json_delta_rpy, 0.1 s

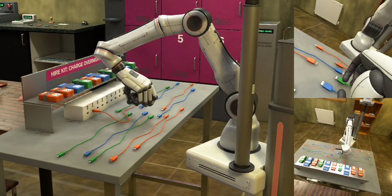R 481 143 867, 9 -17 -98, -89 -45 0, 10, tips 24 44 155, 25 89 157, 9 62 106, -14 57 94, -30 56 85. Base. Camera -793 1290 1401, 70 -65 -28, -68 -73 0

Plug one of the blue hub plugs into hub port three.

{"arm": {"position": {"x": -0.1, "y": -0.7, "z": -1.6}, "rotation": {"roll": 0.0, "pitch": -0.2, "yaw": -0.4}}}
